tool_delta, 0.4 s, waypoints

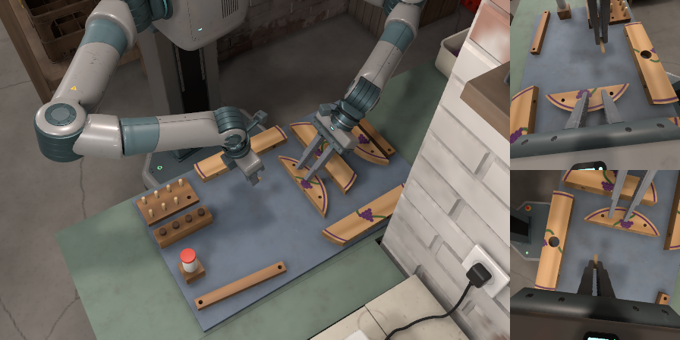R -15 1106 761, 19 97 14, 57 1 -82, 8. L 129 1136 806, -51 81 -30, -52 0 86, 31. Base. Camera 1966, 0 81 58, 100 1 0

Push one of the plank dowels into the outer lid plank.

R555537541496554505492 L489505522498498500501 B500500500
